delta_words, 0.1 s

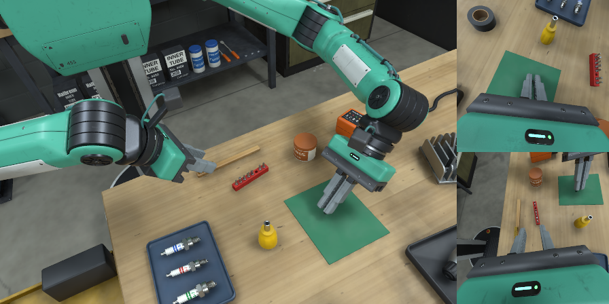R -98 433 394, 54 76 37, 57 0 -82, 30. L 124 519 338, -53 76 -37, -57 0 82, 6. Camera 1429, -9 72 69, 99 12 0

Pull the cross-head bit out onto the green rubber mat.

R right 0 tipaway 0 L down 1 tipaway 0 open 40
